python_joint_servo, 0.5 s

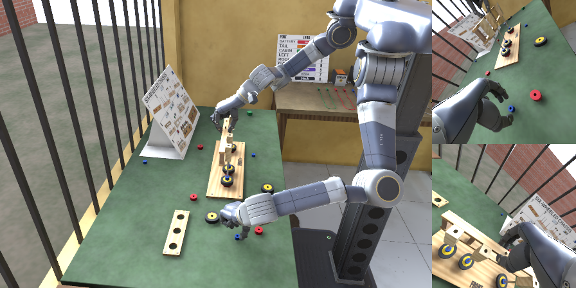R joints 13 46 -73 97 10 -92 64, 486 11 185, 3 -1 -100, 100 1 3, 14, tips 15 31 124, 23 60 125, 6 60 126, -10 43 56, -22 41 51. L joints 85 38 -75 70 78 -77 -86, 415 366 38, 3 -4 -100, -50 86 -5, 34, tips 15 -22 124, 24 -71 125, 6 -71 125, -10 -40 66, -21 -39 60. Torso joints 681. Base. Camera 424 1051 776, 8 -84 -53, -99 -10 1
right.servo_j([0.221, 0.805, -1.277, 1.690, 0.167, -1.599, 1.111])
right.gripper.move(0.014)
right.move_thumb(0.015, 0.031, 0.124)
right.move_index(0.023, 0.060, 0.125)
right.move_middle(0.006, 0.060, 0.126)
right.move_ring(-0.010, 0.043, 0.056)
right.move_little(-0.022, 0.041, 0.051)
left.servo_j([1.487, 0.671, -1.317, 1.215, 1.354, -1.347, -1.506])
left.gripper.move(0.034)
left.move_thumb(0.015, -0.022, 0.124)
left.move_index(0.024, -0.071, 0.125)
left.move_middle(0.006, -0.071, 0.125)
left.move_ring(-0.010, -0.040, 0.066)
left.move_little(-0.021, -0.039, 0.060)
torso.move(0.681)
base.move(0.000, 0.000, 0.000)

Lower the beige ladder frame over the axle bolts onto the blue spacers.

right.servo_j([0.274, 0.691, -1.385, 1.575, 0.058, -1.416, 1.154])
right.gripper.move(0.000)
right.move_thumb(0.017, 0.053, 0.116)
right.move_index(0.022, 0.049, 0.121)
right.move_middle(0.005, 0.050, 0.121)
right.move_little(-0.021, 0.041, 0.051)
left.move_index(0.024, -0.072, 0.125)
left.move_middle(0.006, -0.070, 0.125)
